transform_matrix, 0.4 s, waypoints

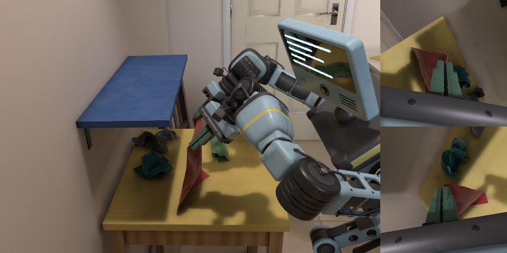R 624 -83 222, 72 0 -70, -51 -67 -53, 2. L 626 115 221, 72 1 -70, 52 -68 52, 2. Base. Camera 563 1013 715, 7 -90 -44, -100 -6 -5
right matrix: 0.469 -0.515 0.718 0.624 -0.741 -0.671 0.002 -0.083 0.481 -0.533 -0.696 0.222; gripper: 0.002
left matrix: 0.466 0.517 0.718 0.626 0.735 -0.678 0.011 0.115 0.492 0.523 -0.696 0.221; gripper: 0.002
base: 0.000 0.000 0.000

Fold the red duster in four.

right matrix: 0.433 -0.401 0.807 0.644 -0.682 -0.731 0.003 -0.083 0.589 -0.552 -0.591 0.264; gripper: 0.003
left matrix: 0.426 0.402 0.811 0.646 0.676 -0.737 0.010 0.115 0.601 0.544 -0.585 0.263; gripper: 0.003
